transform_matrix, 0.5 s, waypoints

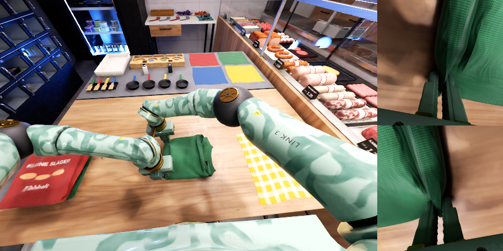R 480 79 821, 0 -13 -99, 1 99 -13, 9. L 318 80 819, -1 -15 -99, 0 -99 15, 7. Base. Head -4 52. Camera 147 -5 1351, 62 -4 -78, -7 -100 0
right matrix: -1.000 0.012 0.003 0.480 0.012 0.992 -0.129 0.079 -0.005 -0.129 -0.992 0.821; gripper: 0.009
left matrix: 1.000 0.004 -0.015 0.318 0.002 -0.989 -0.147 0.080 -0.015 0.147 -0.989 0.819; gripper: 0.007
base: 0.000 0.000 0.000
head: -0.071 0.901

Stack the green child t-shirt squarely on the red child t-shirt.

right matrix: -1.000 0.011 0.001 0.480 0.011 0.991 -0.130 0.076 -0.003 -0.130 -0.992 0.821; gripper: 0.006
left matrix: 1.000 0.005 -0.020 0.318 0.002 -0.990 -0.144 0.078 -0.020 0.144 -0.989 0.819; gripper: 0.004
